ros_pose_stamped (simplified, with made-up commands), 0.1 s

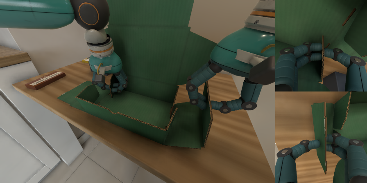R 391 -89 82, 4 19 -98, 22 96 19, 0, tips 0 -10 128, 12 7 131, -12 7 131. L 487 171 26, 24 3 -97, -17 99 -1, 0, tips 0 11 128, 12 -5 130, -12 -4 129. Base. Head 12 35. Camera 193 18 241, 80 17 -57, 21 -98 0
right_pose: {position: {x: 0.3905, y: -0.0890, z: 0.0820}, orientation: {x: 0.113, y: 0.989, z: 0.095, w: 0.012}}
right_gripper: {position: 0.0000}
right_thumb: {thumb_x: 0.0000, thumb_y: -0.0102, thumb_z: 0.1283}
right_index: {index_x: 0.0115, index_y: 0.0067, index_z: 0.1312}
right_middle: {middle_x: -0.0115, middle_y: 0.0066, middle_z: 0.1312}
left_pose: {position: {x: 0.4869, y: 0.1707, z: 0.0263}, orientation: {x: -0.085, y: 0.989, z: 0.007, w: 0.123}}
left_gripper: {position: 0.0000}
left_thumb: {thumb_x: 0.0000, thumb_y: 0.0106, thumb_z: 0.1284}
left_index: {index_x: 0.0115, index_y: -0.0046, index_z: 0.1296}
left_middle: {middle_x: -0.0115, middle_y: -0.0044, middle_z: 0.1288}
base: {forward: 0.0000, left: 0.0000, turn_left: 0.000}
head: {pan: 0.208, tilt: 0.610}

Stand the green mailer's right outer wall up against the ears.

right_pose: {position: {x: 0.3914, y: -0.0875, z: 0.0805}, orientation: {x: 0.111, y: 0.989, z: 0.099, w: 0.011}}
right_thumb: {thumb_x: 0.0000, thumb_y: -0.0061, thumb_z: 0.1268}
right_index: {index_x: 0.0115, index_y: 0.0043, index_z: 0.1292}
right_middle: {middle_x: -0.0115, middle_y: 0.0042, middle_z: 0.1292}
left_pose: {position: {x: 0.4859, y: 0.1700, z: 0.0204}, orientation: {x: -0.082, y: 0.990, z: 0.008, w: 0.119}}
left_gripper: {position: 0.0004}
left_thumb: {thumb_x: 0.0000, thumb_y: -0.0031, thumb_z: 0.1206}
left_index: {index_x: 0.0115, index_y: 0.0068, index_z: 0.1220}
left_middle: {middle_x: -0.0115, middle_y: 0.0053, middle_z: 0.1237}
base: {forward: 0.0000, left: -0.0001, turn_left: 0.000}
